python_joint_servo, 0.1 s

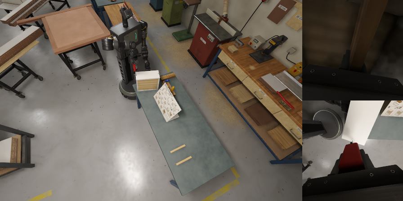R joints 132 30 -120 124 -65 27 -84, 438 -219 442, -1 0 -100, 99 -11 0, 42. L joints 7 -3 -34 76 -4 6 0, 552 -81 140, 79 -61 -1, 61 79 0, 16. Torso joints 872. Base. Camera 1291 -880 1575, -31 36 -88, 71 70 4
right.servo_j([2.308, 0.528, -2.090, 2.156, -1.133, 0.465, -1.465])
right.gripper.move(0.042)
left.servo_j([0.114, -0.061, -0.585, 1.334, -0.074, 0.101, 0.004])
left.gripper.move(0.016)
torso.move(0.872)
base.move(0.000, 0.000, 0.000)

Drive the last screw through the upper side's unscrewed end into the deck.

right.servo_j([2.296, 0.536, -2.093, 2.162, -1.128, 0.448, -1.429])
right.gripper.move(0.032)
left.servo_j([0.113, -0.061, -0.586, 1.336, -0.073, 0.097, 0.004])
left.gripper.move(0.000)
